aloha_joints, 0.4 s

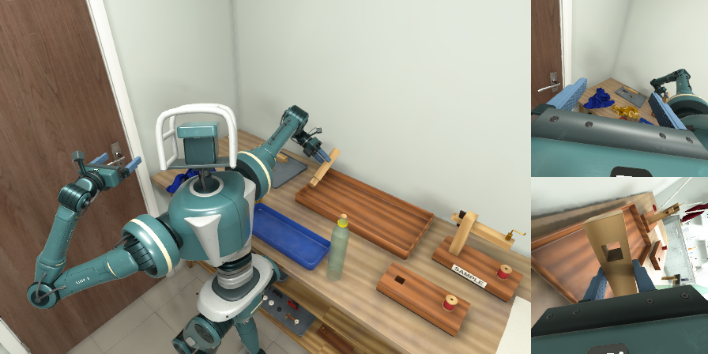R joints -7 110 -57 69 -78 91 71, 20 -724 987, -86 -1 -50, -48 31 82, 44. L joints 55 45 2 143 -83 67 25, 303 103 1326, 41 -91 -7, -91 -41 6, 110. Torso joints 418. Base. Camera -627 519 1944, 51 -61 -61, -78 -63 -1
[0.961, 0.778, 0.035, 2.493, -1.450, 1.176, 0.441, 1.00, -0.128, 1.923, -0.990, 1.212, -1.367, 1.596, 1.244, 0.40, 0.418, 0.000, 0.000, 0.000]

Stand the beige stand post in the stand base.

[0.960, 0.779, 0.036, 2.493, -1.449, 1.176, 0.441, 1.00, -0.165, 1.997, -1.274, 1.345, -1.291, 1.523, 1.416, 0.31, 0.418, 0.000, 0.000, 0.000]
